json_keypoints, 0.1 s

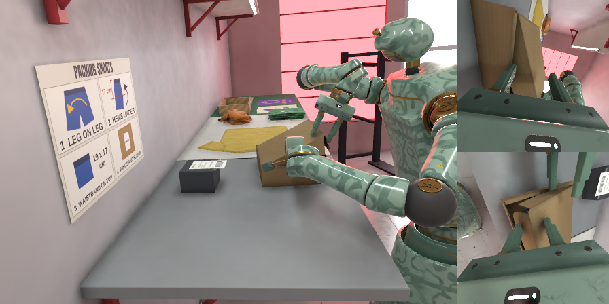R 433 34 145, 44 5 -90, 89 9 44, 46. L 537 90 110, 9 -98 -20, 1 -20 98, 66. Base. Camera 603 1116 435, 11 -95 -29, -99 -10 -7
{"right": {"points": [380.4, 27.9, 252.9, 403.8, 30.9, 130.8, 462.3, 36.8, 159.8]}, "left": {"points": [526.2, 207.0, 133.8, 537.5, 81.4, 152.4, 536.5, 98.5, 67.7]}, "base": [0.0, 0.0, 0.000]}

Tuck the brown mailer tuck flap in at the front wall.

{"right": {"points": [376.8, 27.4, 242.3, 404.7, 31.1, 121.2, 461.7, 36.8, 152.0]}, "left": {"points": [526.8, 206.4, 130.3, 538.3, 80.5, 148.7, 536.7, 98.4, 62.8]}, "base": [0.0, -0.1, 0.000]}
